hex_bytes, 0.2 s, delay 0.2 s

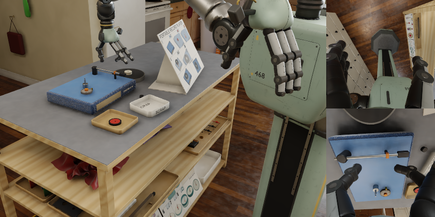R -229 429 1330, 5 100 -2, 90 -5 -44, 64, tips 0 -48 145, 23 103 129, 0 33 134, -23 100 131. L 183 193 548, 0 100 0, -58 0 82, 126, tips 0 76 145, 23 -74 147, 0 -74 147, -23 -74 147. Camera 573, 1 45 89, 100 -3 0

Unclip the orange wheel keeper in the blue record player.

640815813800800800B3880085B7938008008008007EB7FF800800800800801800800800800000800800800800800800800800800800800800
